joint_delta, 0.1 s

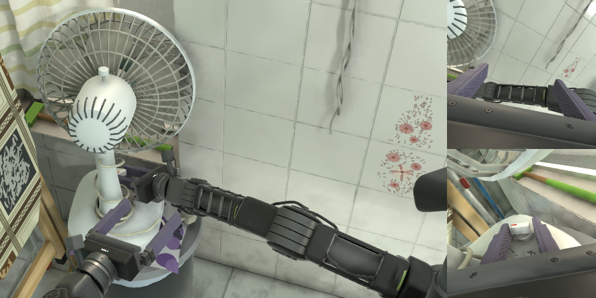R joints -38 87 -49 59 164 18 59, 843 72 474, 88 28 -38, 23 -96 -18, 38. L joints 97 4 70 114 66 79 73, 486 192 788, 41 -91 -7, -88 -41 25, 110. Torso joints 136. Camera -283 593 1928, 54 -40 -74, -58 -81 2

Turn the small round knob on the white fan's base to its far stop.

R514493515503472525501500
